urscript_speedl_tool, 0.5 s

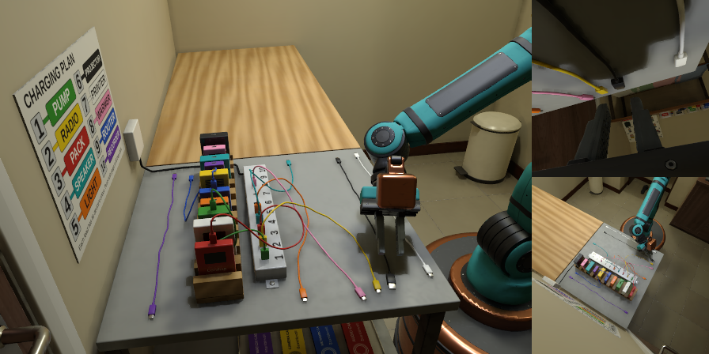R 220 550 604, -10 59 -80, 99 0 -12, 24. Base. Camera 1399, -2 53 85, 100 4 0

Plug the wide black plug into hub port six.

speedl(in_tool([0.005, 0.003, 0.063, 0.00, 0.00, 0.00]), a=5)
rq_move(200)
set_base([0.000, 0.000, 0.000])
